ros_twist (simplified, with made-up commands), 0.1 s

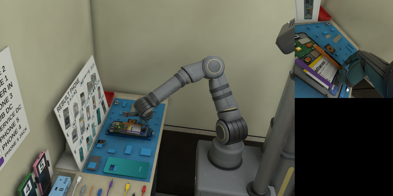R 426 -77 33, 3 0 -100, -6 -100 0, 0, tips 15 28 90, 16 45 92, 6 37 56. Base. Camera 265 979 928, 12 -81 -57, -99 -16 3

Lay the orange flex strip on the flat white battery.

twist: {linear: {x: 0.000, y: -0.002, z: -0.010}, angular: {x: 0.00, y: 0.00, z: 0.00}}
gripper: {position: 0.000}
thumb: {thumb_x: 0.000, thumb_y: 0.000, thumb_z: 0.000}
index: {index_x: -0.006, index_y: 0.007, index_z: 0.009}
middle: {middle_x: 0.000, middle_y: 0.000, middle_z: 0.000}
cmd_vel: {linear: {x: 0.000, y: 0.000}, angular: {z: 0.00}}
